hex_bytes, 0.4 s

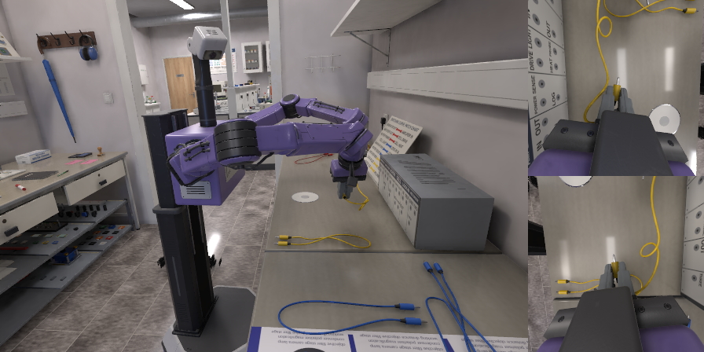R 231 349 854, 0 91 41, 100 0 1, 11. L 307 351 1029, -14 91 -40, -95 0 32, 11. Base. Camera 486, -2 31 95, 100 6 0

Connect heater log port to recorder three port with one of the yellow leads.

7A29D97C25437E5DF5FFF7F56F17B7AB97F6207FFF800800800
